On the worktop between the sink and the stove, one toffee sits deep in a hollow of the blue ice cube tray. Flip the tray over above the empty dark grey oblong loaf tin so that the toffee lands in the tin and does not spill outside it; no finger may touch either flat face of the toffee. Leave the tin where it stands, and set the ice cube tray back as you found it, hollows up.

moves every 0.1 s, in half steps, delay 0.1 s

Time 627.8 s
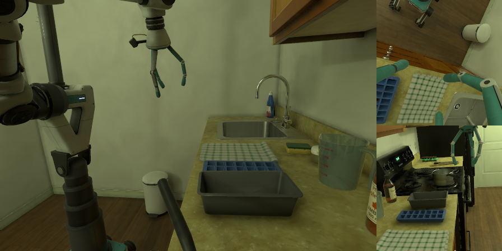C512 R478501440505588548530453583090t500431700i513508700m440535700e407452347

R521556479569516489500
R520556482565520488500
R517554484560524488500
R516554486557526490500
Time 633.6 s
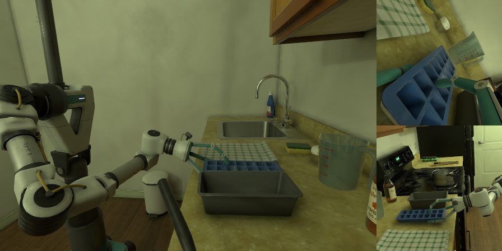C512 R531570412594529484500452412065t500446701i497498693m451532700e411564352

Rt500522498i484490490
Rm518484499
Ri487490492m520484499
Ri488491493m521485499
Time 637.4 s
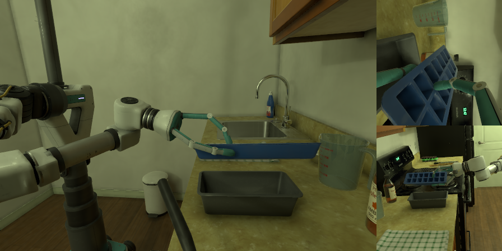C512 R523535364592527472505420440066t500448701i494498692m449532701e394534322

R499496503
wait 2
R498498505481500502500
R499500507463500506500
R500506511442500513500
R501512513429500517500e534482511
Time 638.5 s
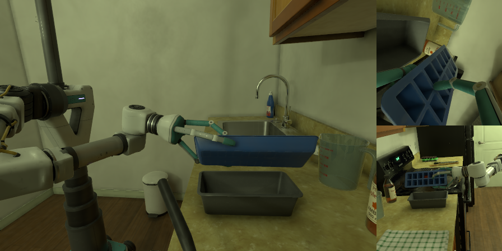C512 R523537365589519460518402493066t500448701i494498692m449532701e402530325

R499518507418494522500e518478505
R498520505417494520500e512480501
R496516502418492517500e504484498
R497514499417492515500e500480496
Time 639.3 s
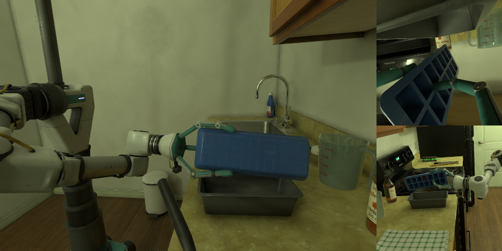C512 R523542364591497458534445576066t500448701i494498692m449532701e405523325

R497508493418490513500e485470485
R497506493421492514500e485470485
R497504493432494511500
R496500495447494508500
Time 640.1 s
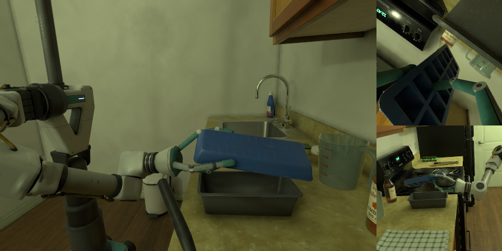C512 R523543363595484472530508595066t500448701i494498692m449532701e401517322

hold
R498496505518502496500
R500494509536504493500
R499492513560506488500e512528512
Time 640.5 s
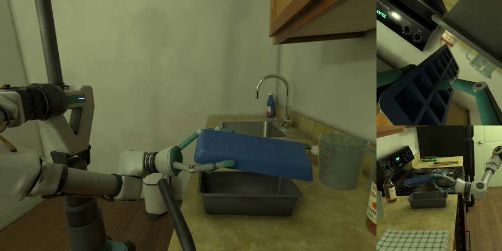C512 R523543363594485470531500595066t500448701i494498692m449532701e401519323

R502490514577508485500e515530515
R502488514587510485500e513532514
R502486514594510484500e509532511
R501484513595510486500e504530509
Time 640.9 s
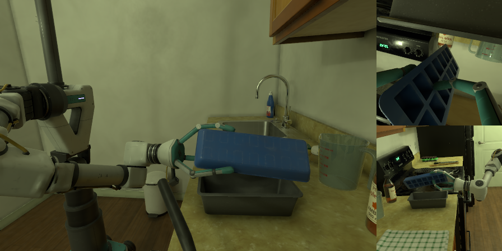C512 R523542364591495460533454582066t500448701i494498692m449532701e404524325

R500482511596510483500e501528506
R500480509596510483500e495528504
R500482509596510483500e495524502
R500482515594510484500e495524504
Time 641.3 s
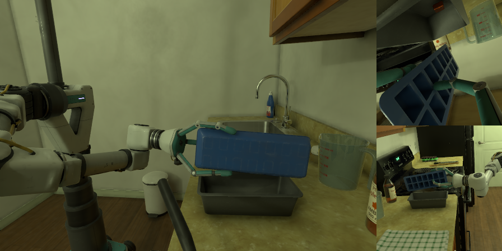C512 R524541365589511456531414542066t500448701i494498692m449532701e404528326

R503482527594510484500e501526508
R508482551596510483500e516534521
R510484577595510482500e531540534
R512488595595510482500e540548546
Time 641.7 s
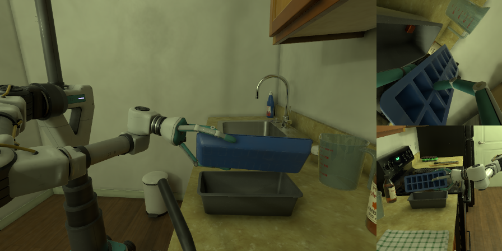C512 R525539372588526461523403487066t500448701i494498692m449532701e407534330

R514494604594510480500e538556551
R513504608593508478500e530568557
R514514610593506478500e521578561
R513532612589506478500e512590565
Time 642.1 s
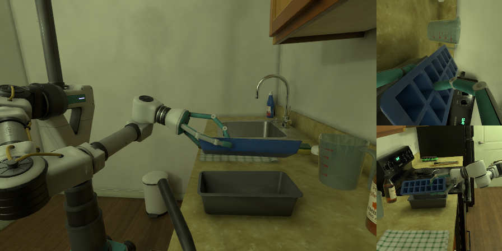C512 R528541391590534473510423437066t500448701i494498692m449532701e414544340

R514550610581506481500e504594568
R514576599557504490500e498586564
R513596582531502497500e494570555
R507608556513500501500e484558538
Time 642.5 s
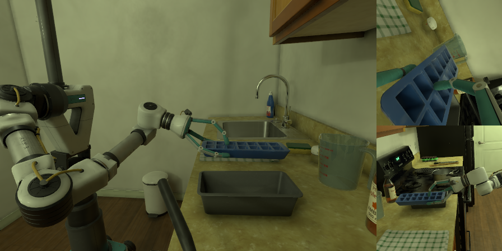C512 R531552408592535483503451413066t500448701i494498692m449532701e415558351

R505608535e478548523
R501590517e476536511
R499564507
R498536505
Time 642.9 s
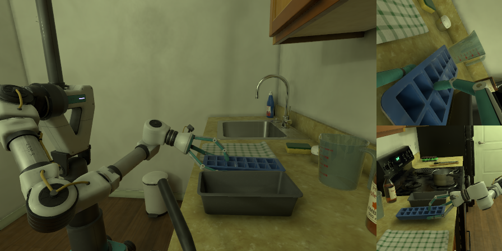C512 R531568412592536484503453412066t500448701i494498692m449532701e412565355

hold
R499504503501500502500
hold
hold
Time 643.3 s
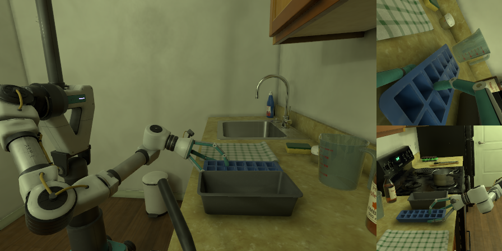C512 R531571412592536485503453412066t500448701i494498692m449532701e411566355

hold
Rt500488500i517510507m487507499
Rt500483500i518510508m484509498
Rt500481499i518511507m481511497
Rt500494499i508504504m495502499
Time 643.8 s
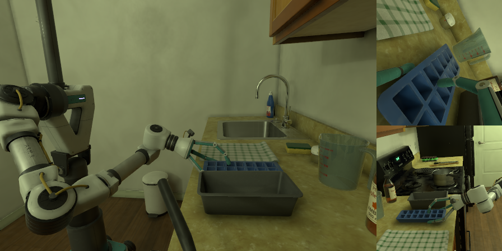C512 R531571412592537485504454411081t500438701i506505697m440537700e411566355

Rt500504500i500499501m504495501
Rt500507501i496497500m511489502
Rt500505500
Rt500501499
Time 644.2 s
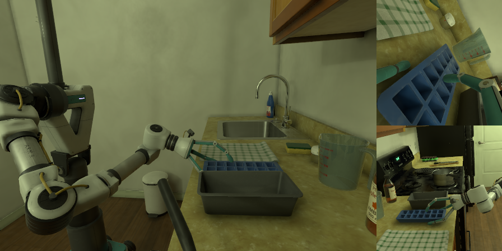C512 R531571412592537485504454411083t500436701i510507700m442533701e411566355

Rt500498499
hold
Rt500498500
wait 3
R476496506t500507500i542523500m505498499
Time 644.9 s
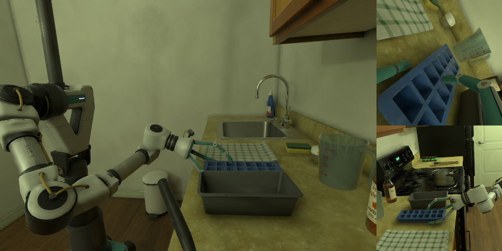C512 R531571412592537485504454411081t500434700i509506700m445531701e411566355

R449494509t500502500i546526500m500501499
R415490516t500494500i541523498m494504499e467514484
R391486520t500491499i519511498m491505499e461516480
R378478522e461516482
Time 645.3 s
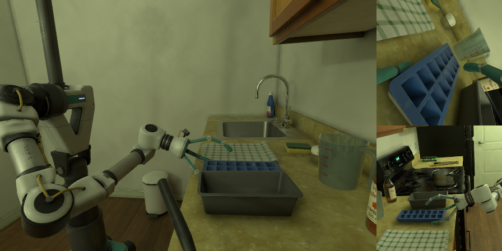C512 R522570414592537485504454411120t500432700i557533700m442533700e407569353

R374468522t500498500e465518490
R382448520e479514496
R394434519e495506504
R418428517e511500510
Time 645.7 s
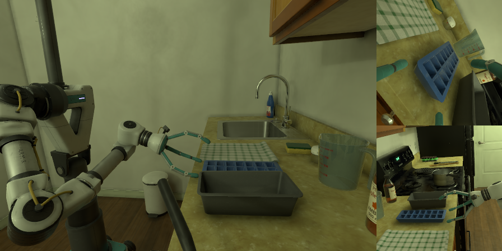C512 R502564417592536485504454411129t500429700i561536700m439535699e402571352

R444434512e521494513
R468454508
hold
hold
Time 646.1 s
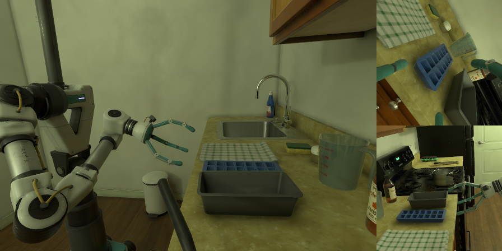C512 R493554419592537485504454411129t500429700i561536700m439535699e405571354

hold
hold
hold
hold
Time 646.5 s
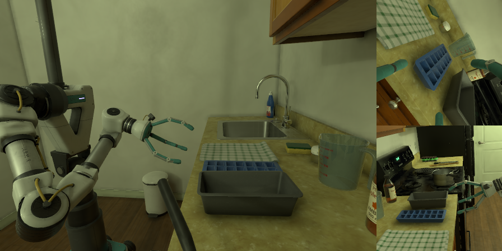C512 R492554419592537485504454411129t500429700i561536700m439535699e406570354

hold
hold
hold
hold
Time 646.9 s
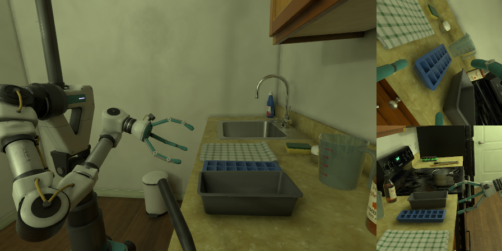C512 R492554419592537485504454411129t500429700i561536700m439535699e406570354

hold
hold
hold
hold
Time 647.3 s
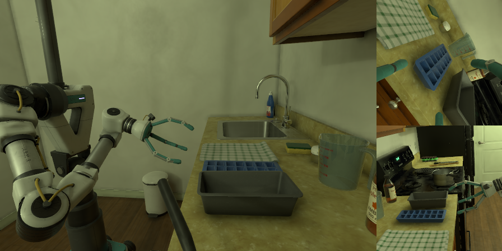C512 R492554419592537485504454411129t500429700i561536700m439535699e406570354

done
